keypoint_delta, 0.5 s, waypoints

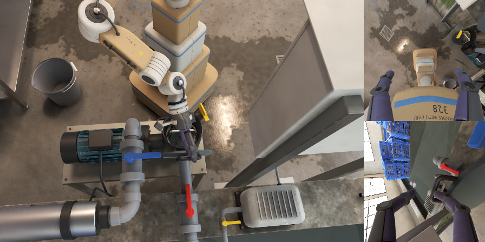R 66 830 227, 28 58 -77, -19 82 54, 39, tips 0 -27 146, 0 28 146. L 280 516 816, 0 100 0, -65 0 -76, 126, tips 0 75 146, 0 -74 147. Camera 1852, 4 92 38, 100 -4 0

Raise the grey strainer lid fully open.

R496490529505477485495523514t500486500i500515501 L500501495500500502500499502
